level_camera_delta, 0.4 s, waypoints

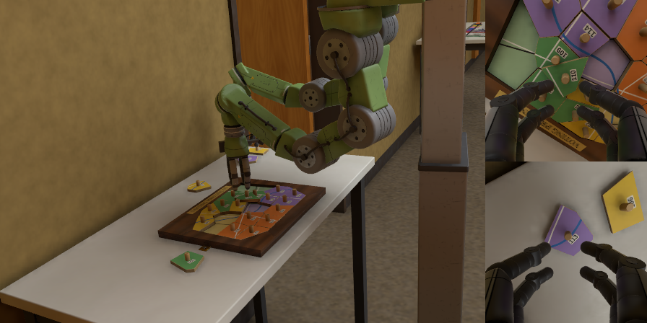R -38 586 1895, 0 100 0, 78 0 63, 36, tips 18 -26 147, 18 26 147, -18 26 146, -18 -26 146. L -64 580 1498, 0 100 1, 16 1 -99, 30, tips 18 23 146, 18 -23 147, -18 -23 147, -18 22 146. Base. Camera 657, -3 32 95, 100 10 0

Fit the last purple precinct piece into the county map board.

R500500500500500500501t500500500i500500500m500500500r500500500 L499529501499500500482t500492500i500510500m500509500r500491500 B500500500
